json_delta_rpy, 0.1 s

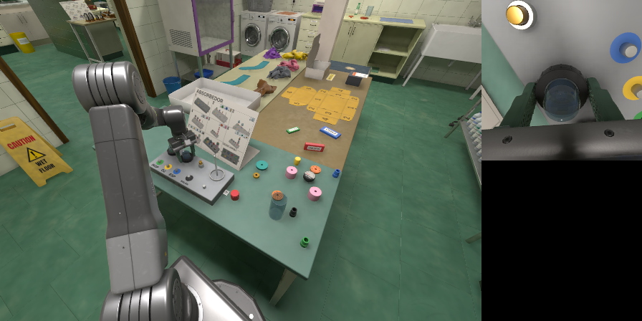R 487 -427 61, 0 0 -100, 24 97 0, 58. Base. Head -52 45. Camera -118 -67 696, 43 -56 -71, -79 -62 0

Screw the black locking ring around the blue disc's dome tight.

{"arm": {"position": {"x": 0.6, "y": 0.1, "z": 0.2}, "rotation": {"roll": -0.2, "pitch": -0.1, "yaw": -0.1}, "grip": 0.44}}
